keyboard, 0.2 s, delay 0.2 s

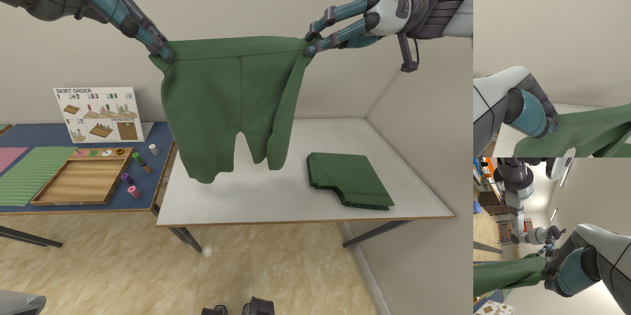R 175 102 428, -85 42 32, -52 -52 -68, 0, tips 21 46 154, 35 61 155, 5 61 153. L -147 98 374, 70 71 13, 19 0 -98, 0, tips 20 -46 154, 26 -65 155, 7 -61 155. Base. Camera 661, 0 76 65, 100 0 0

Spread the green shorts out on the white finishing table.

B -41 -25 2.5
